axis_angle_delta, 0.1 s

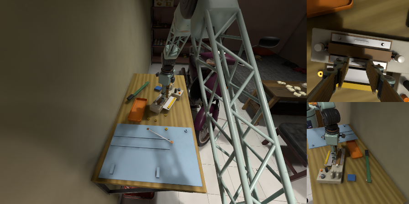R 861 185 89, 0 0 -100, 91 -42 0, 46. Camera 63 217 760, 73 6 -68, 9 -100 0

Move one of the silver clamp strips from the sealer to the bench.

position: 0.0 0.0 -0.2; rotation: 0.20 -0.98 0.04 0.1
